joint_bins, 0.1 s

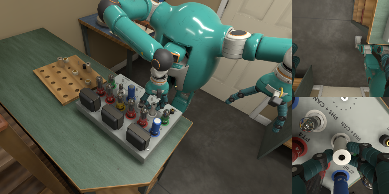R joints 115 24 -86 87 105 -79 -50, 408 92 110, -2 1 -100, -70 71 2, 17, tips 0 -17 145, 12 17 147, -12 16 146. L joints 101 107 -64 114 -64 104 -56, 342 401 273, 0 0 -100, 0 -100 0, 126, tips 0 75 145, 12 -74 147, -12 -74 147. Torso joints 466. Base. Camera 824 298 650, -59 -35 -73, -61 79 11

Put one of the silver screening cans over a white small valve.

128 128 128 128 128 128 128 4 128 130 126 128 126 127 128 126 127 128 128 128 128 128 128 128 255 128 128 128 128 128 128 128 128 128 128 128 128 128
